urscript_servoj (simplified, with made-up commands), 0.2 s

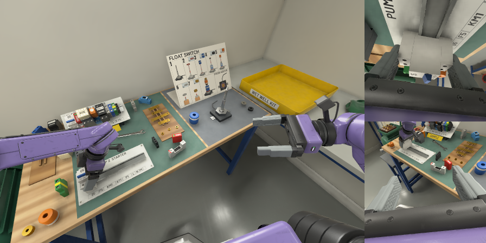R joints 120 133 81 137 -13 -84 148, 317 -309 256, 44 83 -33, 89 -46 3, 94. L joints 114 34 51 106 56 118 -53, 447 258 49, -15 56 -82, -97 -25 0, 84. Torso joints 720. Base. Camera 127 -23 587, 67 -19 -72, -28 -96 0
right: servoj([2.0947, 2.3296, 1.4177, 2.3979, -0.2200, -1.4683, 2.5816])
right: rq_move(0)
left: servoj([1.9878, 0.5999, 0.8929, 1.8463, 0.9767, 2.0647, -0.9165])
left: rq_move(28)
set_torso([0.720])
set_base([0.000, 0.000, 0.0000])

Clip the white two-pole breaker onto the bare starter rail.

right: servoj([2.0949, 2.3211, 1.4162, 2.3973, -0.2256, -1.4607, 2.5837])
left: servoj([1.9649, 0.5974, 0.8867, 1.8359, 0.9689, 2.0480, -0.9076])
left: rq_move(56)
set_base([0.000, 0.000, 0.0003])
